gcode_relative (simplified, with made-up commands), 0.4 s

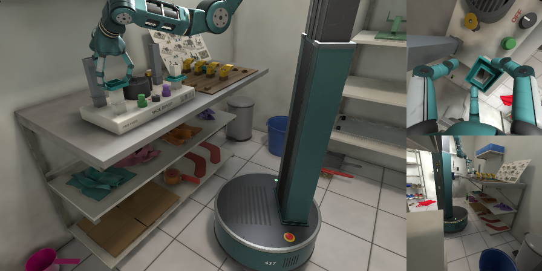R 586 211 964, 21 -13 -97, -84 49 -25, 72, tips 0 -43 152, 39 23 153, -39 22 153. Base. Camera 204 947 1199, 10 -86 -50, -99 -10 -2

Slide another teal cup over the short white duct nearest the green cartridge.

G91 G1 X0.1 Y-0.8 Z-38.2 A0.0 B0.0 C0.0 S57.1
M100 (index) -1.1 -1.1 -1.0
M100 (middle) 1.0 -1.0 -1.0
